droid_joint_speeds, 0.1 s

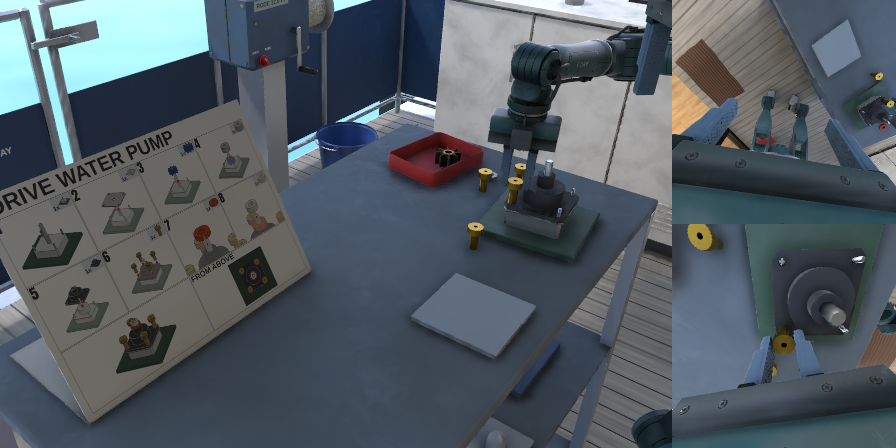R joints 64 61 -60 103 -101 99 153, 452 -326 962, 1 0 -100, -90 44 0, 26. L joints 120 18 -82 68 -68 115 -123, 473 89 1267, 0 0 -100, 0 -100 0, 110. Torso joints 415. Base. Camera 859 672 1510, -8 -85 -53, -100 9 1

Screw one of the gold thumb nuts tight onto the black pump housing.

[0.00, 0.00, 0.00, 0.00, 0.00, 0.00, 0.00, 0.86, 0.00, 0.00, 0.00, 0.00, 0.00, 0.00, 0.00, 0.00, 0.000, 0.000, 0.000, 0.00]
